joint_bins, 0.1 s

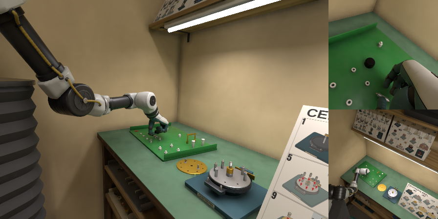R joints 29 2 60 -2 -51 22, 612 -256 22, 5 15 -99, 95 -32 0, 8, tips 17 31 106, 18 63 108, 6 43 74, -10 40 66, -21 39 59. Torso joints 426. Base. Camera -167 -672 323, 89 42 -19, 44 -90 4

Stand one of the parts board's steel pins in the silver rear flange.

128 128 131 128 125 128 19 128 128 128 128 128 128 128 128 128 128 128 128 128 128 128 128 128 128 128
